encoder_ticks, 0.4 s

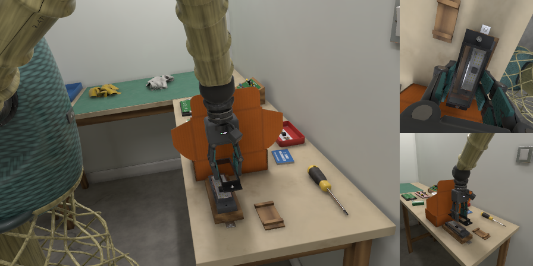R joints 128 25 35 125 -76 -43 -12, 580 -102 105, 1 1 -100, -100 3 -1, 47. Torso joints 657. Camera 456 -809 549, 9 90 -42, 98 -15 -12
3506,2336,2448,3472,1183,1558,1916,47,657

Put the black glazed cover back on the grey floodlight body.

3487,2320,2429,3492,1136,1590,1967,43,657
